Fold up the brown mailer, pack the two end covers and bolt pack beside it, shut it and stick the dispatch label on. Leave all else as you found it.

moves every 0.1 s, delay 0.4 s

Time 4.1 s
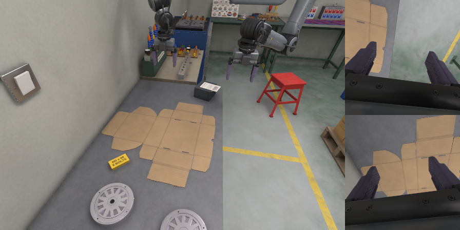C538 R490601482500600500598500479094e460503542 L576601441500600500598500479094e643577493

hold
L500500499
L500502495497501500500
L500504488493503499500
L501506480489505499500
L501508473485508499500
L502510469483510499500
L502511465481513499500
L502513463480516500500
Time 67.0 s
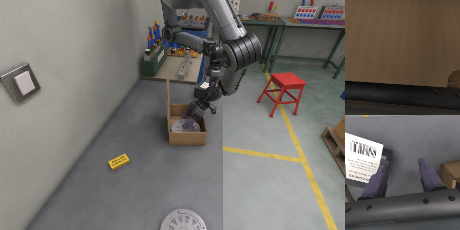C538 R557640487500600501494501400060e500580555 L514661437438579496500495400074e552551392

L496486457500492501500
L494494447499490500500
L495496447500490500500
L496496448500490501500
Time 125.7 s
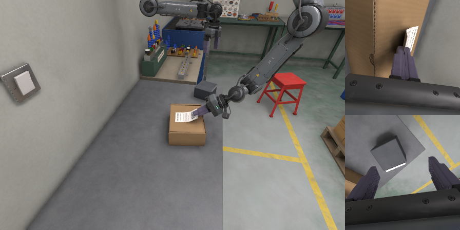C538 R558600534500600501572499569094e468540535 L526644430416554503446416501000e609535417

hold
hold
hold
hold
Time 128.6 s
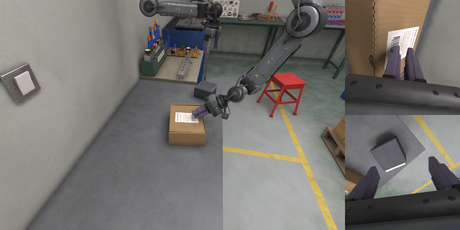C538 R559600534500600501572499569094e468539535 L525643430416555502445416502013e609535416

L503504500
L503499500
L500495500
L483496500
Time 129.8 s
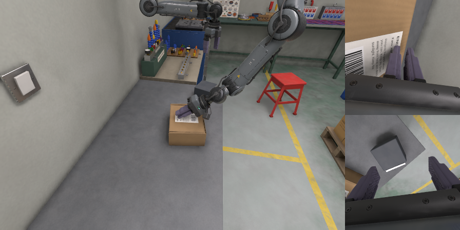C538 R558600534500600501572499569094e468539535 L505644431416553503447416501012e596538419

L501497499
hold
hold
hold
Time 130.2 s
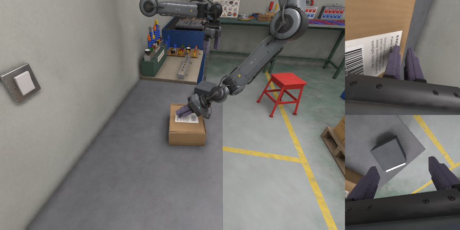C538 R559600534500600501572499569094e468539535 L506643431416554503446416502013e597538418

hold
L500500501
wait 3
L518486500500500500527
L536471500e538480473
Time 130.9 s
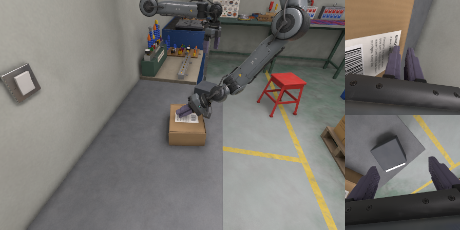C538 R558600534500600501572500569094e468539535 L506642431416555503446416501013e598537417

L547467497e542475472
L543467499e540474477
L541467500e538473481
L539469499e534473485
L525480499e520483492
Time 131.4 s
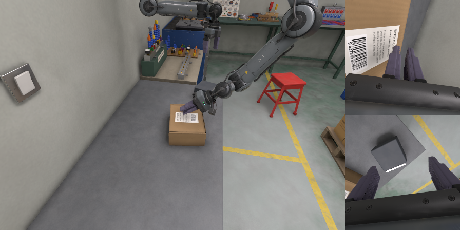C538 R559600534500600501572499569094e468539535 L516634430416555502445416501023e611530408

hold
L499499501500500501500
L500500500
hold
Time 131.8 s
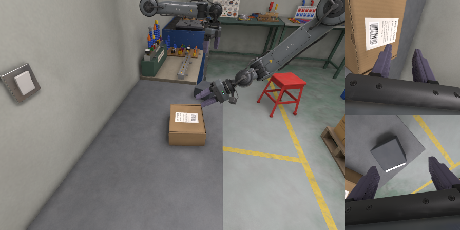C538 R559600534500600501572499569094e468540535 L532622430416555502445416501040e623521402

hold
hold
hold
hold
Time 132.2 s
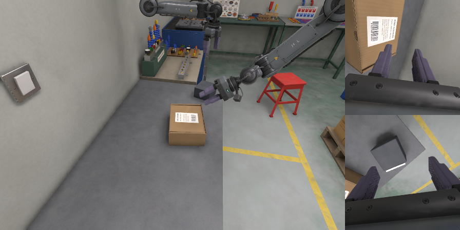C538 R558600534500600501572499569094e468539535 L534620430416554502446416502040e624519402

hold
hold
hold
hold
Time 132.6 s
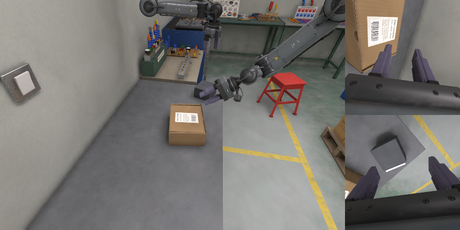C538 R558600534500600501572499569094e468539535 L534620430416554502446416502040e624520402

hold
hold
hold
hold
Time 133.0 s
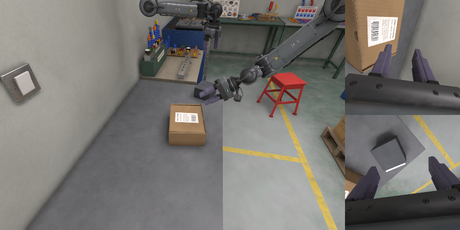C538 R558600534500600501572499569094e468539535 L534620430416554502446416502040e624520402

done
